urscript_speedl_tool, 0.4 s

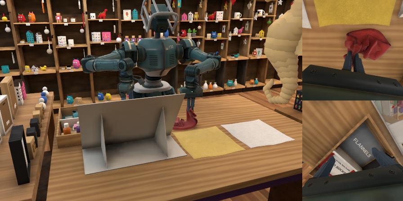R -123 431 1166, 0 100 0, -19 0 -98, 110. L 208 474 1210, 0 100 0, -100 0 -5, 7. Base. Camera 560, 0 33 94, 100 1 0

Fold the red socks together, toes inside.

speedl(in_tool([0.000, 0.000, 0.000, 0.00, 0.00, 0.00]), a=5) # right
rq_move(0) # right
speedl(in_tool([-0.006, 0.111, -0.008, 0.00, 0.00, 0.37]), a=5) # left
rq_move(238) # left
set_base([0.000, 0.000, 0.000])
